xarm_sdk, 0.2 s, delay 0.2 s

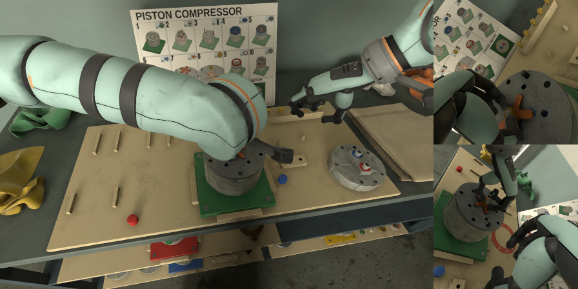R 474 -184 199, 0 0 -100, 34 94 0, 18, tips 14 18 90, 14 61 91, 5 37 63. L 456 -41 136, 0 0 -100, -99 17 0, 3, tips 15 -26 90, 16 -47 91, 6 -37 60. Base. Head -1 37. Camera 206 -3 461, 63 -1 -78, -2 -100 0
right.set_servo_cartesian([473.7, -183.7, 198.9, 179.7, 0.1, 160.4])
right.set_gripper_position(192)
right.move_thumb(14.0, 18.0, 90.2)
right.move_index(13.8, 60.8, 91.3)
right.move_middle(5.5, 36.8, 62.5)
left.set_servo_cartesian([455.9, -41.1, 136.4, 179.9, 0.2, -99.9])
left.set_gripper_position(37)
left.move_thumb(14.8, -25.8, 89.9)
left.move_index(16.2, -47.2, 91.3)
left.move_middle(5.6, -36.6, 60.4)
base.move(0.0, 0.0, 0.0)
head.move(-1.0, 37.0)

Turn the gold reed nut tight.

right.set_servo_cartesian([473.8, -183.9, 198.8, 179.7, 0.1, 160.4])
right.set_gripper_position(194)
right.move_thumb(14.0, 18.1, 90.3)
right.move_index(13.7, 60.8, 91.2)
right.move_middle(5.5, 36.8, 62.7)
left.set_servo_cartesian([455.6, -42.5, 136.2, 179.9, 0.2, -109.5])
left.set_gripper_position(0)
left.move_thumb(16.9, -43.8, 80.9)
left.move_index(19.8, -29.2, 79.4)
left.move_middle(5.7, -36.6, 55.9)
base.move(0.0, -0.1, 0.0)
